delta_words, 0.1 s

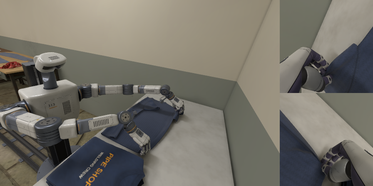R 65 586 508, 8 100 -4, 92 -9 -39, 0, tips 19 48 120, 23 61 126, 4 56 125, -13 51 122, -28 53 110. L 369 561 887, 32 91 26, -77 9 64, 4, tips 16 -39 123, 21 -58 125, 4 -59 124, -13 -55 122, -28 -56 109. Base. Camera 615, 4 42 90, 100 -8 0

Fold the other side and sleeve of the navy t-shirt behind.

R left 4 up 6 away 3 tipnear 1 tipright 2t502527483i497474488m501490495r500500500l500500500 L left 11 up 21 away 6 tipnear 2 ccw 2 close 4t500498499i500503499m500501499r500500500l500499500
